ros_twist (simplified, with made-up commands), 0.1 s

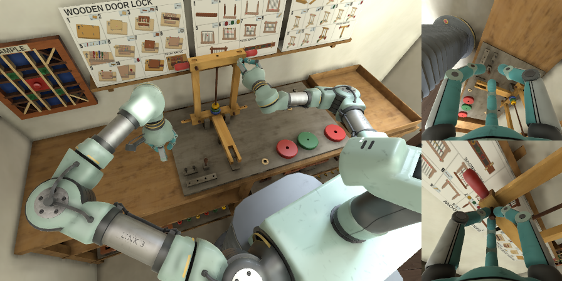R 681 -223 1227, 98 -18 0, 17 90 -41, 8, tips 0 -11 146, 11 6 146, -12 6 146. L 469 229 1165, 0 0 -100, 71 71 0, 28, tips 0 22 146, 19 -11 146, -19 -11 146. Base. Camera 69 275 1780, 49 -28 -83, -48 -88 2

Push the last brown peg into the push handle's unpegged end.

right_twist: {linear: {x: 0.025, y: -0.011, z: 0.002}, angular: {x: 0.00, y: 0.00, z: 0.00}}
right_gripper: {position: 0.000}
right_thumb: {thumb_x: 0.000, thumb_y: 0.000, thumb_z: 0.000}
right_index: {index_x: 0.000, index_y: 0.000, index_z: 0.000}
right_middle: {middle_x: 0.000, middle_y: 0.000, middle_z: 0.000}
left_twist: {linear: {x: 0.000, y: 0.000, z: 0.000}, angular: {x: 0.00, y: 0.00, z: 0.00}}
left_gripper: {position: 0.027}
left_thumb: {thumb_x: 0.000, thumb_y: 0.000, thumb_z: 0.000}
left_index: {index_x: 0.000, index_y: 0.000, index_z: 0.000}
left_middle: {middle_x: 0.000, middle_y: 0.000, middle_z: 0.000}
cmd_vel: {linear: {x: 0.000, y: 0.000}, angular: {z: 0.00}}
